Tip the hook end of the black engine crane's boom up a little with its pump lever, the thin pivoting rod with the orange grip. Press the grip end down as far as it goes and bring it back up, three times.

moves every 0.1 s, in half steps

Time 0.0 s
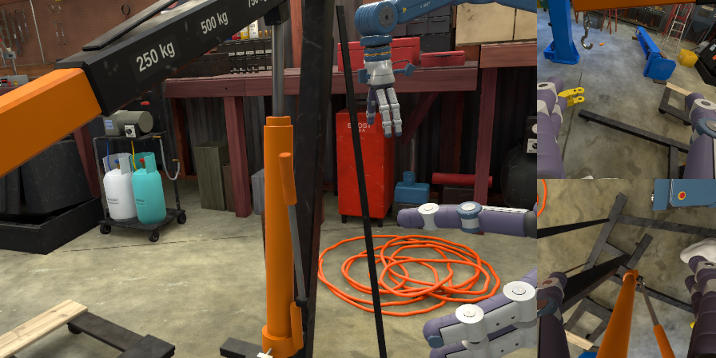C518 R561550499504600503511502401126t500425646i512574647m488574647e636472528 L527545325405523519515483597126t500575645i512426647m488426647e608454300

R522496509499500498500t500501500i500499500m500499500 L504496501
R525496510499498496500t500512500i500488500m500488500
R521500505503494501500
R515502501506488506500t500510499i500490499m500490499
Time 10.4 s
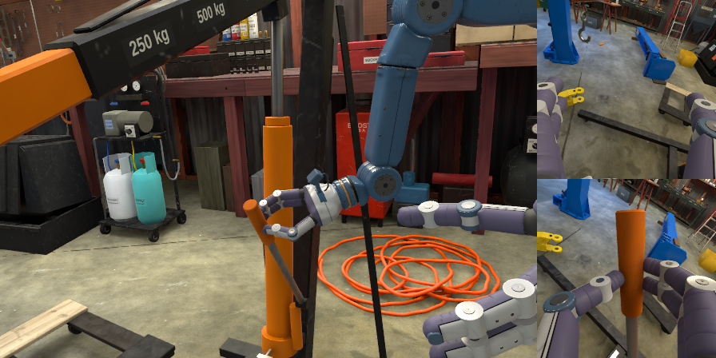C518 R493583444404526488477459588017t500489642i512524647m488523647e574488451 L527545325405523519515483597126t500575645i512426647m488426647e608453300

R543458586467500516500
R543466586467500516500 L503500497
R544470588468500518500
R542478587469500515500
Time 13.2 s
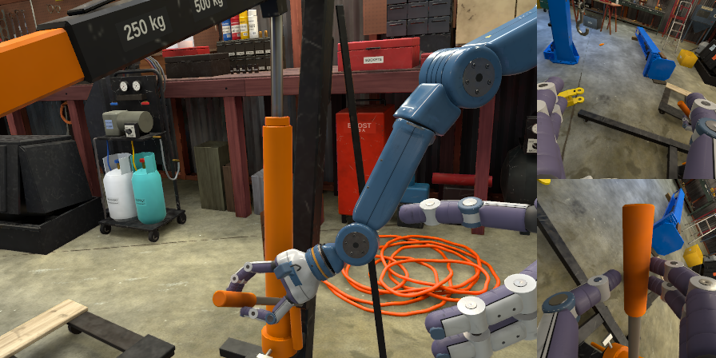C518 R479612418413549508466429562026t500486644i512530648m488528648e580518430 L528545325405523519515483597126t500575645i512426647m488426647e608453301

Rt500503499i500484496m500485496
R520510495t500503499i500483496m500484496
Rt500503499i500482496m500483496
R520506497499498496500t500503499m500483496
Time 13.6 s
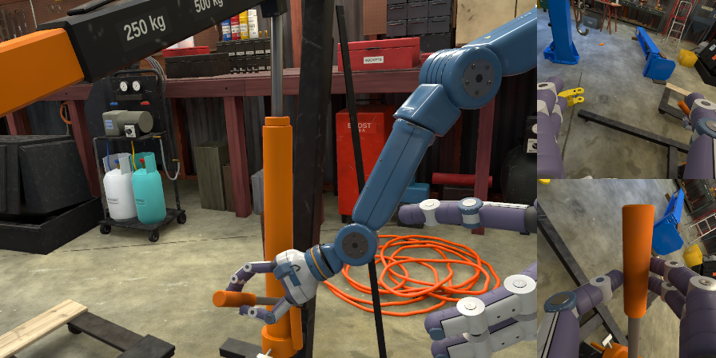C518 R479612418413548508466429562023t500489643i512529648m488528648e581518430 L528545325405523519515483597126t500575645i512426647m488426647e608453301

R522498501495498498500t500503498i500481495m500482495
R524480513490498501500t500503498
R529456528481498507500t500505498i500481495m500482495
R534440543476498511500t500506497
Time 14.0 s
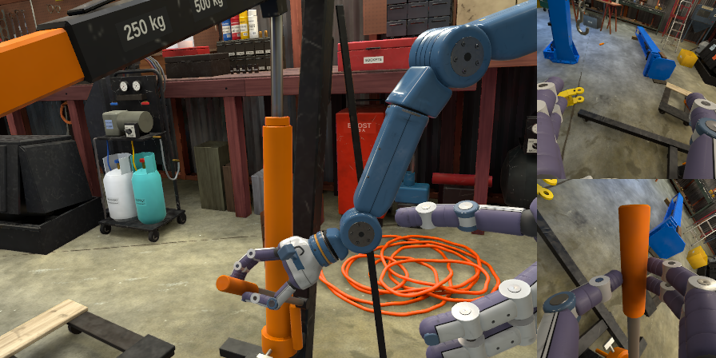C518 R481605422411545502468435569022t500488643i512527648m488526648e578509432 L527545325405524519515483597126t500575645i512426647m488426647e608453301

R538432552470498513500t500507497m500482495
R540434558469500513500t500508496i500481494
R538440561471500514500t500509496m500481494
R540442564469498515500t500510496i500480494
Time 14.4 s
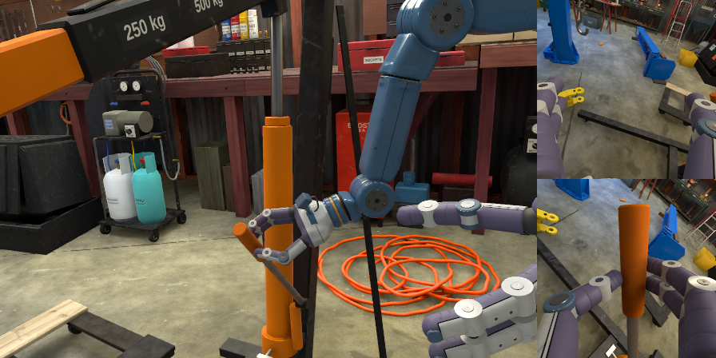C518 R488590435406534493475449582021t500488642i512526648m488526648e574494441 L527545325405524519515483597126t500575645i512426647m488426647e608453301

R543446568469498515500t500511495i500480494m500480494
R545448573469500515500i500479494
R544454576469500515500t500513494i500479493m500479493
R544460576470498517500i500478493
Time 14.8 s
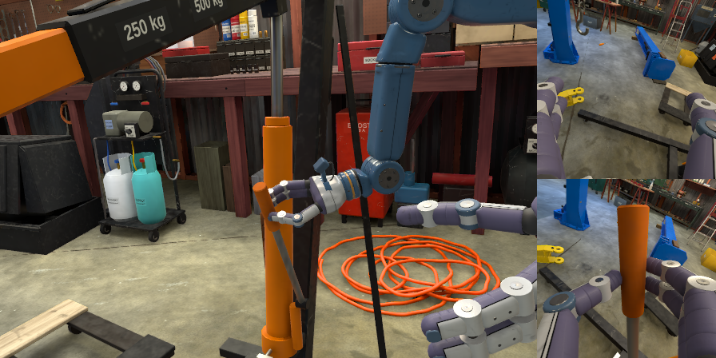C518 R496579452403521486480466592021t500488643i512526648m488525648e574487459 L527545325405524519515483597126t500575645i512426647m488426647e608453301

R545464580468498518500t500514493m500479493
R545470580470500517500t500515493i500478493m500478493
R542476578474500516500t500516492i500477493
R534482566477498512500
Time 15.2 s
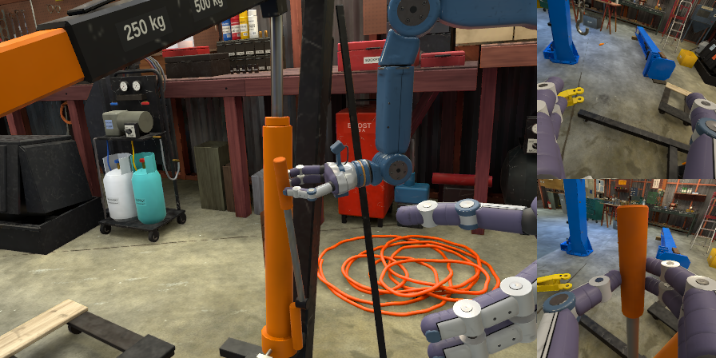C518 R505574469402507483482485597020t500487643i512525648m488525647e578489478 L527545325405524519515483597126t500575645i512426647m488426647e608453301

R525486546484498510500
R512490521493500505500
R502494499501500502500t500520490i500482494m500482494
R491498475509500497500
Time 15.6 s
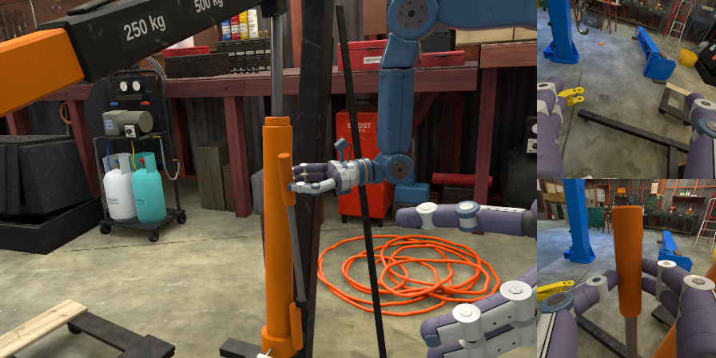C518 R506574471402504483482488598020t500484644i512522647m488522647e580490484 L527545325405524519515483597126t500575645i512426647m488426647e608453301

R476504445520500491500
R466512421527500486500
R459522406531498485500
R457532403534498484500
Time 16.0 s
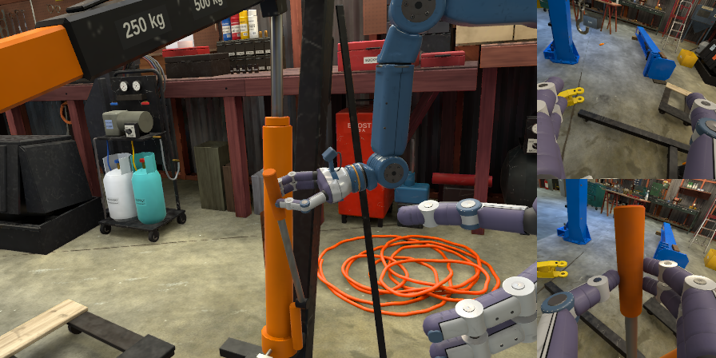C518 R498578456403517485480471594020t500485643i512523647m488522647e576487469 L527545325405524519515483597126t500575645i512426647m488426647e608453301

R460538406534498482500
R464546409534498482500
R465552413532500482500
R468560414532500482500
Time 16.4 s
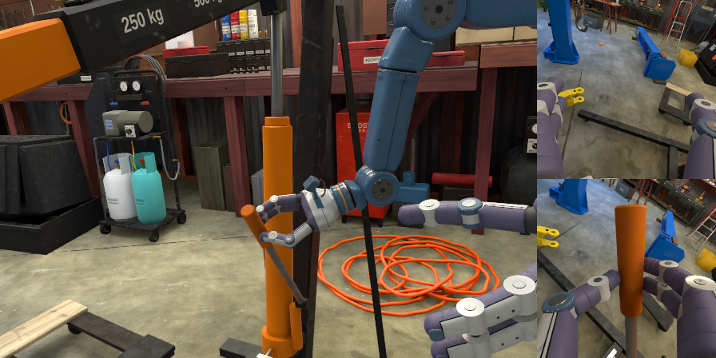C518 R489588438405532492477451584020t500486643i512524648m488523647e574490448 L528545325405524519515483597126t500575645i512426647m488426647e608453301

R471568417532498482500
R475574422533498480500
R479578429533498480500
R486578437531498480500
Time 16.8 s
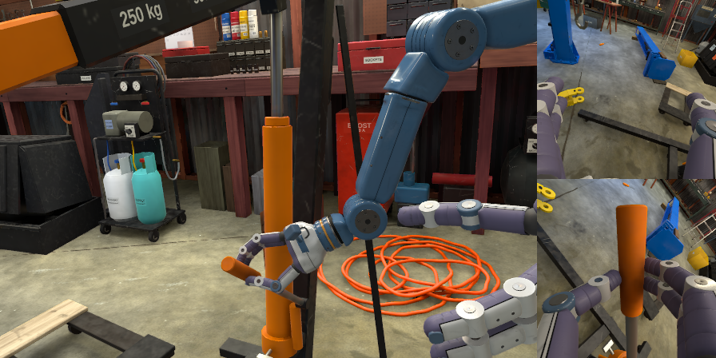C518 R482603424410544501470436570020t500487643i512524648m488524647e576503434 L528545325405524519515483597126t500575645i512426647m488426647e608453301

R495572449526500482500
R504558463521500486500t500518490i500479493m500480493
R513540476513498489500
hold
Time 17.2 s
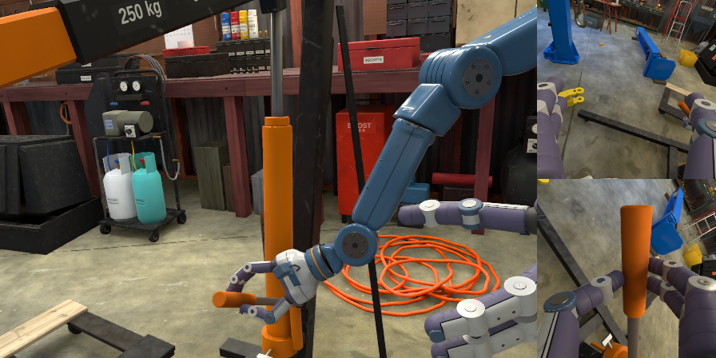C518 R479611418413548508467429562020t500490641i512528648m488527648e581518430 L528545325405523519515483597126t500575645i512426647m488426647e608453301

R520508497501496496500t500513494i500473491m500474491
R521494505493498498500
R524472519484498503500
R530448536478498510500
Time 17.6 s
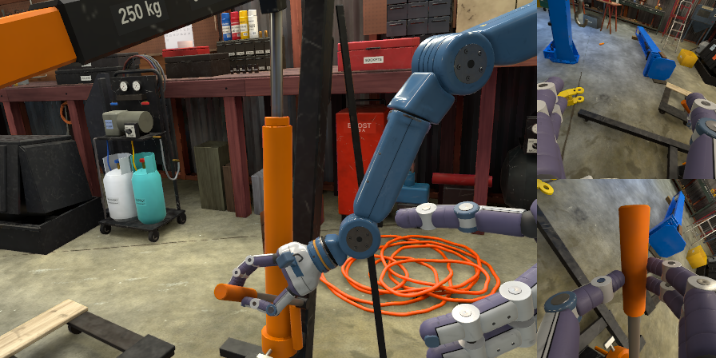C518 R481607420412547503467433567019t500490641i512527648m488526648e579512431 L527546325405524519515483597126t500575645i512426647m488426647e608453301

R534432549473500514500
R538428559469500513500
R537432563469498513500
R538438567469500515500t500513493i500475491m500476491
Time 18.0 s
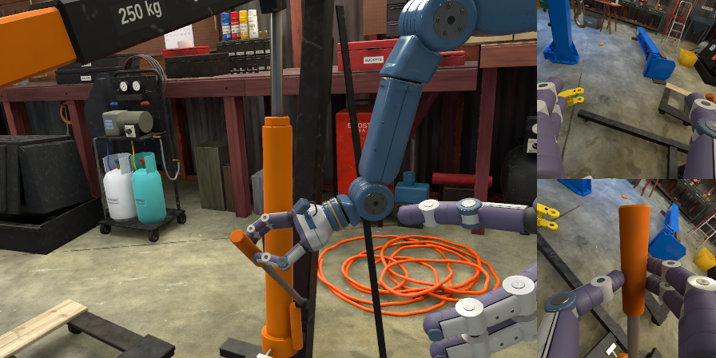C518 R487592433407536493473447580019t500490642i512527648m488526648e575495440 L528545325405524519515483597126t500575645i512426647m488426647e608453301

R540442571468500518500
R541446575468500518500
R542450578467500516500
R543456580467500516500
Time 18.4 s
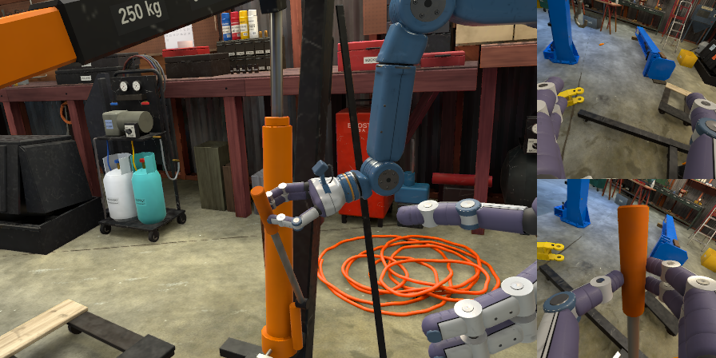C518 R496580450404523486479465591019t500489641i512526648m488525648e574487457 L527545325405524519515483597126t500575645i512426647m488426647e608453301

R545460586468500518500
R543468585470500517500
R541474581472500516500
R533480569476500515500t500515493i500477493m500478493
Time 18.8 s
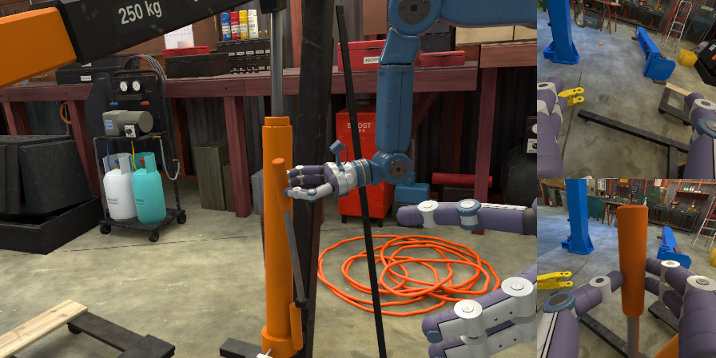C518 R504574467402508483482484597019t500489641i512525648m488525647e578488478 L527545325405524519515483597126t500575645i512426647m488426647e608453301

R521486548484500510500
R512490528492500507500
R503492514
R501494508499502503500t500519491i500483494m500483494
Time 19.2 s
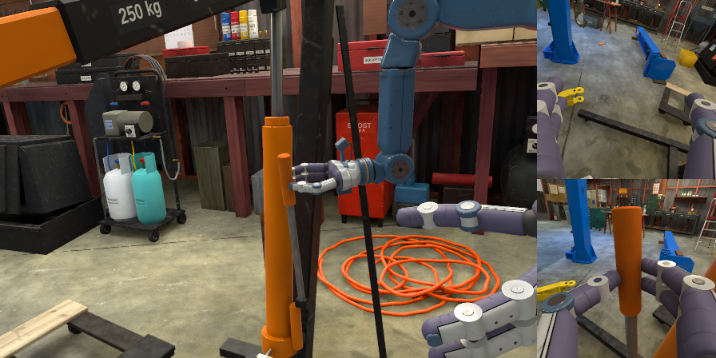C518 R507573472402504481481489598019t500486643i512522648m488521647e581490485 L527545325405524519515483597126t500575645i512426647m488426647e608453301

hold
hold
R503494508t500510495i500491497m500491497
R507494508t500501500i500499500m500499500
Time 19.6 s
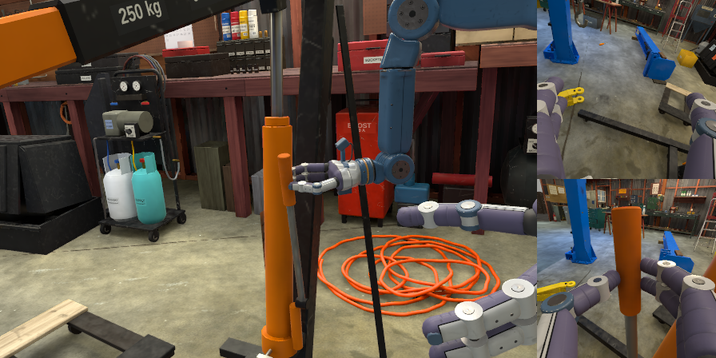C518 R507573472402504482482489598019t500485643i512522648m488521647e581490485 L527545325405524519515483597126t500575645i512426647m488426647e608453301

R516494509t500498500i500502500m500502500
R526494508t500499500
R543496508t500498500i500504500m500504500
R555496506t500488501i500510499m500511499
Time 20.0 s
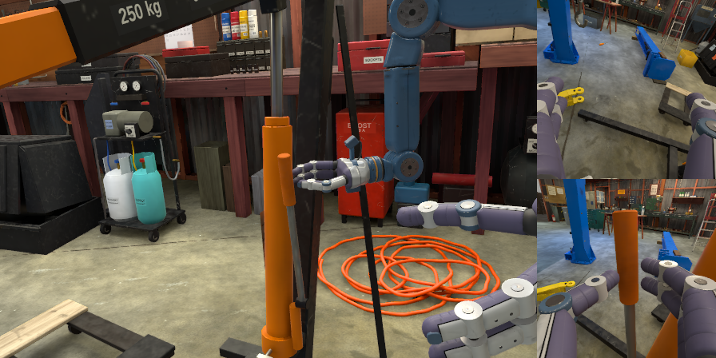C518 R513573473402503483482489598024t500483643i512524648m488524647e582490488 L527545325405524519515483597126t500575645i512426647m488426647e608453301

R558496507t500474502i500521499m500521499
R554496509t500464502i500530499m500530500
R543498508t500459501i500534500m500536500
R529498505t500467500i500533499m500528500
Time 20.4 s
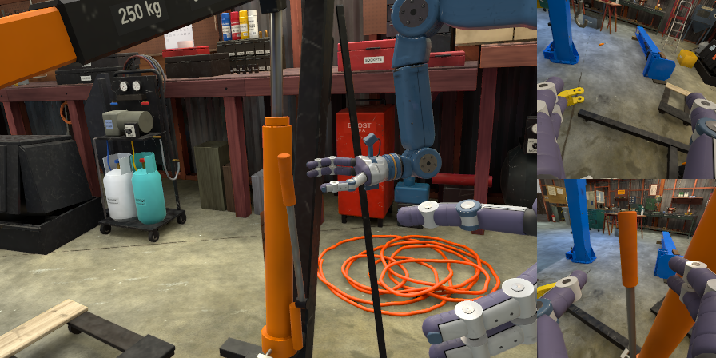C518 R523572474402503483483489598101t500441647i512558648m488560648e586490494 L527545325405524519515483597126t500575645i512426647m488426647e608453301

R516498503t500477499i500521499
Rt500490500m500510499
Rt500496500
Rt500499500
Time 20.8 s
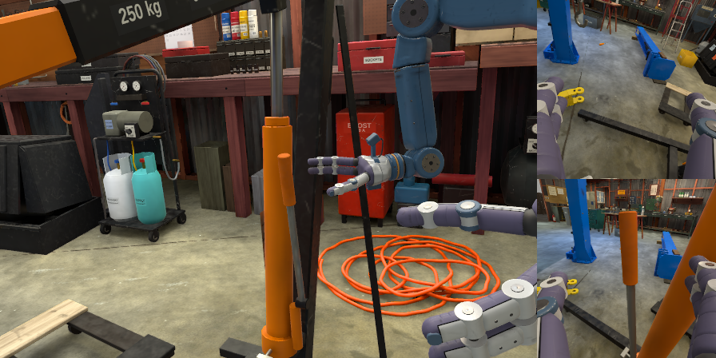C518 R524572474402503483482489598126t500425646i512574647m488574647e586490495 L527545325405524519515483597126t500575645i512426647m488426647e608453301

hold
hold
hold
hold
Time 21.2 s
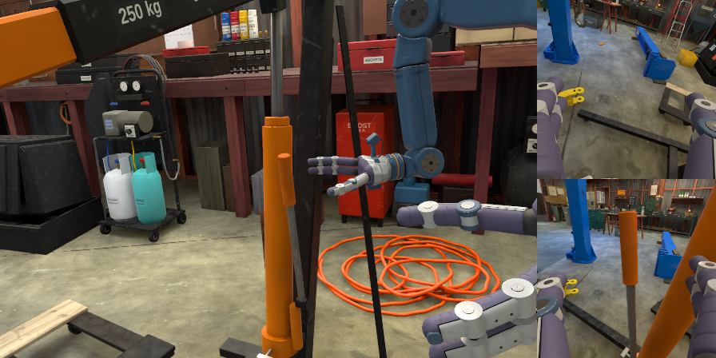C518 R524572474402503483482489598126t500425646i512574647m488574647e586490495 L527545325405524519515483597126t500575645i512426647m488426647e608453301

hold
hold
hold
hold
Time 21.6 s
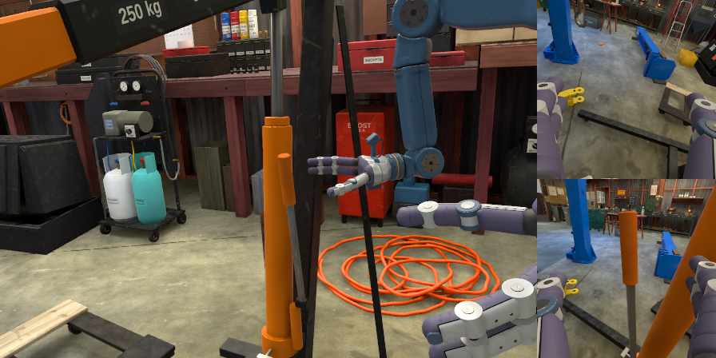C518 R524572474402503483482489598126t500425646i512574647m488574647e586490495 L527545325405524519515483597126t500575645i512426647m488426647e608453301

hold
hold
hold
hold
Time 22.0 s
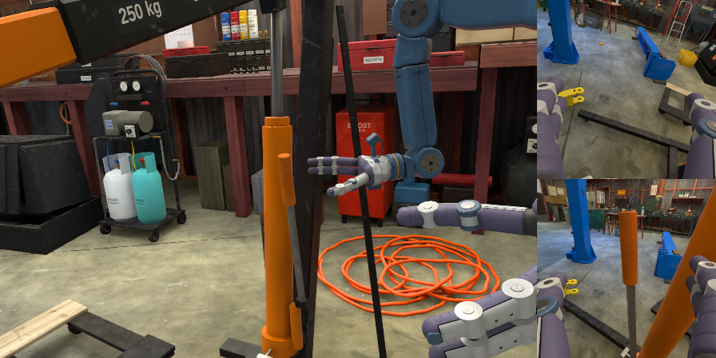C518 R524572474402503483482489598126t500425646i512574647m488574647e586490495 L527545325405524519515483597126t500575645i512426647m488426647e608453301

done
